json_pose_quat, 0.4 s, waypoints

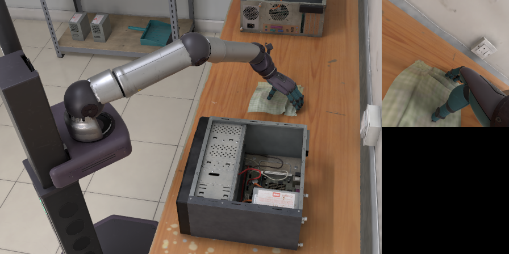R 778 -52 14, 3 0 -100, 59 -81 2, 96, tips 15 -12 123, 21 104 125, 4 107 125, -13 104 122, -28 103 103. Camera -205 -1105 1252, 35 63 -69, 84 -53 -7
{"arm": {"position": [0.778, -0.052, 0.014], "rotation": [0.003, 0.951, 0.308, 0.014], "gripper": 0.096, "thumb": [0.015, -0.012, 0.123], "index": [0.021, 0.104, 0.125], "middle": [0.004, 0.107, 0.125], "ring": [-0.013, 0.104, 0.122], "little": [-0.028, 0.103, 0.103]}}

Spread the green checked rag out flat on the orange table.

{"arm": {"position": [0.782, -0.058, 0.009], "rotation": [0.002, 0.952, 0.307, 0.014], "thumb": [0.017, -0.017, 0.121], "index": [0.021, 0.110, 0.122], "middle": [0.004, 0.116, 0.123], "ring": [-0.013, 0.111, 0.120], "little": [-0.029, 0.110, 0.098]}}
